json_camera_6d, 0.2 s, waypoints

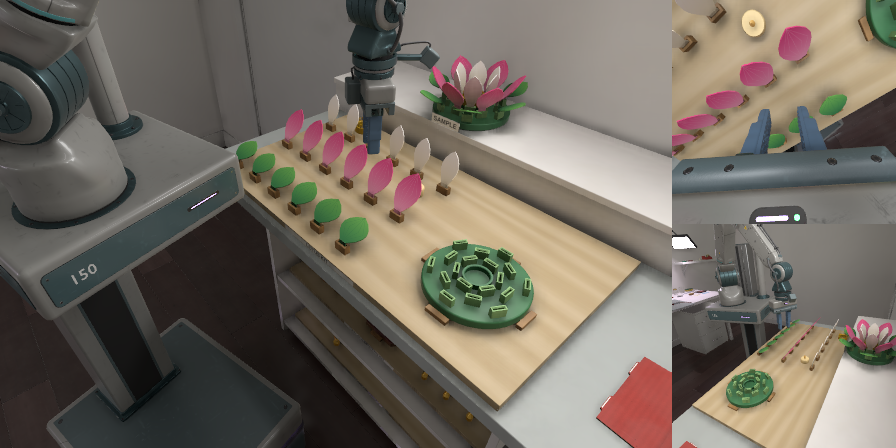R 62 -145 779, 1 78 63, 14 62 -77, 30. Base. Camera 549, -2 -77 -63
{"arm": {"position": [0.062, -0.145, 0.779], "rotation": [0.991, -0.095, 0.097, 0.135, 0.619, -0.774], "gripper": 0.030}, "base": [0.000, 0.000, 0.000]}

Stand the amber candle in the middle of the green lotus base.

{"arm": {"position": [0.105, -0.143, 0.811], "rotation": [0.990, -0.101, 0.094, 0.137, 0.618, -0.774], "gripper": 0.030}, "base": [0.000, 0.000, 0.000]}
